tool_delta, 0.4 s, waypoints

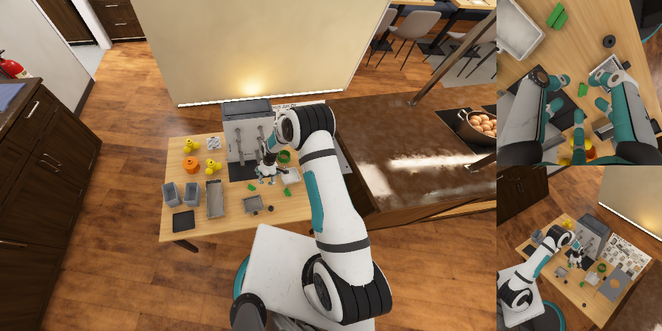R 105 934 497, 0 100 -8, -98 -1 -18, 57, tips 0 -37 147, 35 -11 146, 22 29 146, -22 29 146, -35 -11 146. Base. Head 16 58. Camera 1102, 0 85 53, 100 0 0

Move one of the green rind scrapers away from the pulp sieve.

R464579602502491483501t500500500i500500501m500501501r500501500l500500501
